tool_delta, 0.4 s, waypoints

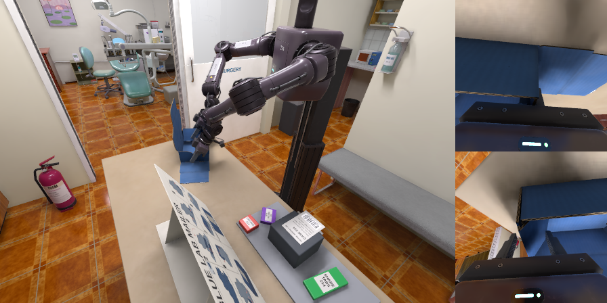R -183 585 1021, -53 84 -6, 11 0 -99, 60. L -161 616 817, -51 86 -6, 12 0 -99, 2. Base. Camera 635, 1 57 82, 100 -2 0

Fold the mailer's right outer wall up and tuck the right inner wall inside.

R508496525499500499460 L505501506500501500498 B500500500
